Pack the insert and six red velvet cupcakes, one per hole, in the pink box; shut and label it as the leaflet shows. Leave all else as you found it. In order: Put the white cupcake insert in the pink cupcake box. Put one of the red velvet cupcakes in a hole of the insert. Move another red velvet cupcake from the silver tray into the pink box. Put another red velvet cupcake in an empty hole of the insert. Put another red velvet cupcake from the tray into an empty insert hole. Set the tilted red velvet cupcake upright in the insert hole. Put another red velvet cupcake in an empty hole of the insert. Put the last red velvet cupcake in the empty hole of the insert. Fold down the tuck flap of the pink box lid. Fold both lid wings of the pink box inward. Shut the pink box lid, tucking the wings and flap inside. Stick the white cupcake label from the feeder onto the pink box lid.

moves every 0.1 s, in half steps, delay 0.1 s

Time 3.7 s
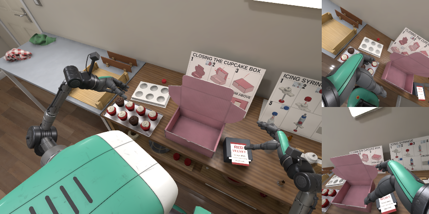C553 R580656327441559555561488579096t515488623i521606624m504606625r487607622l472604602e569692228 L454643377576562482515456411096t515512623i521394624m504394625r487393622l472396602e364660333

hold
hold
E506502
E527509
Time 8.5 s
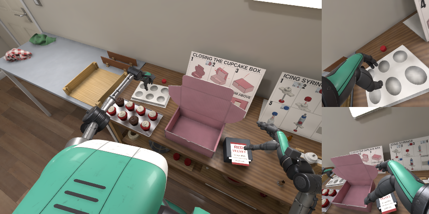C553 R579655327441559555561488578096t515488623i521606624m504606625r487607622l472604602e569692228 L468712454500600499466499406049t515485624i524422626m506422625r490460566l479461560e416666358

L500506500
hold
hold
L512506489500502500500
L524516478500504500500
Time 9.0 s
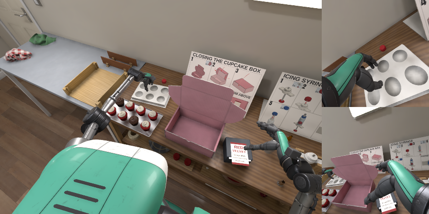C553 R579655327441559555561488578096t515488623i521606624m504606625r487607622l472604602e569692228 L468714454500600500466500406049t515485624i524422626m506422625r490460566l479461560e416667358

L522528481
L512534489
L505538495
L500536500t500497500i500503500m500503500
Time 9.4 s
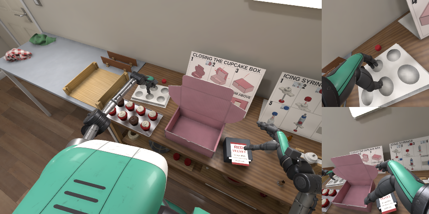C553 R579655327441559555561488578096t515488623i521606624m504606625r487607622l472604602e569692228 L471719451500600500464500407049t515485624i524422626m506422625r490460566l479461560e416670357

L498528500t500491500i500509500m500508500
L500518500t500488500i500512500m500512500
L500508500t500488500i500513500m500512500
Lt500490500i500511500m500512500
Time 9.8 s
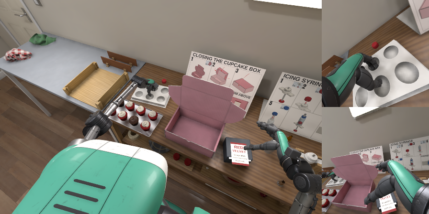C553 R579655327441559555561488578096t515488623i521606624m504606625r487607622l472604602e569692228 L472725450500600500464500407039t515480624i524427626m506426625r490460566l479461560e418671356

Lt500491500i500506500m500505500
Lt500500499i500502499m500501499
Lt501494498i499503498m500501498r500500499l500500499
Lt501489496i499506497m500505497r500500497l500500497
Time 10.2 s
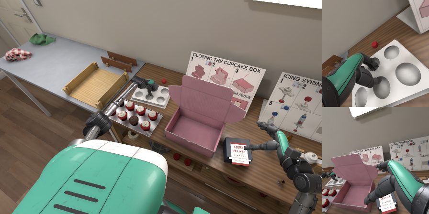C553 R579655327441559555561488579096t515488623i521606624m504606625r487607622l472604602e569692228 L471725451500600500464500407021t515472625i524436626m506436626r490460566l479461560e418671356

Lt502485496i499507498m500506498
L500498498t501489497m500505498r500500497
Li499506499m500504499r500500497l501499497
Lm500504499
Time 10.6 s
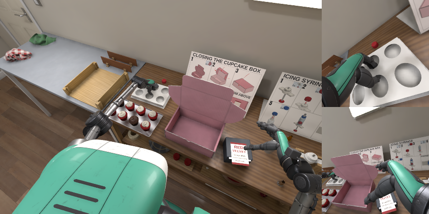C553 R579655327441559555561488579096t515488623i521606624m504606625r487607622l472604602e569692228 L472725450500600500464500407010t516465623i523440624m506440624r491460563l479461557e418671356

Lt500493498m500504499r500500497
Lt500491498i499506499m500504499r499500497l500500498
L500498500l500500498
Lr500499497l500500498
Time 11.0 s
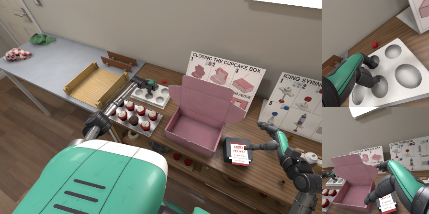C553 R579655327441559555561488579096t515488623i521606624m504606625r487607622l472604602e569692228 L471725450500600500464500407010t515466623i523441624m506441624r490460560l479460554e417672356

L500484500t502489497m499505499r500499498l500499498
L498458499e485484506
L492430494500506500500e469480507
L486412485500512500500t501488497i500506499r500499499l500499499e456480504
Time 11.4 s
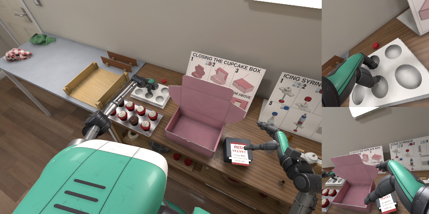C553 R579655327441559555561488579096t515488623i521606624m504606625r487607622l472604602e569692228 L471722450500600500464500407010t515467623i523442625m506442624r490459557l479459552e416670356

L474408469500520500500e440484497
L463406455500528500500e426484490
L455422437500530500500m500505497r499499499e412488481
L452440419500526500500
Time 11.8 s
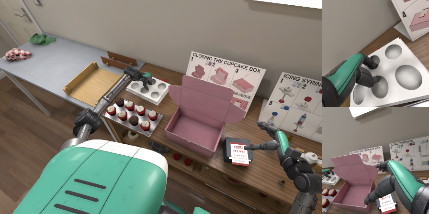C553 R579655327441559555561488579096t515488623i521606624m504606625r487607622l472604602e569692228 L467704445500600501453500412010t515467624i523443625m506442625r490458556l478458551e404667356

L456460406500518500500t502489497i499504499m500504498
L464478396t502490497r500499500
L481490391496500501500
L506494392496496501500
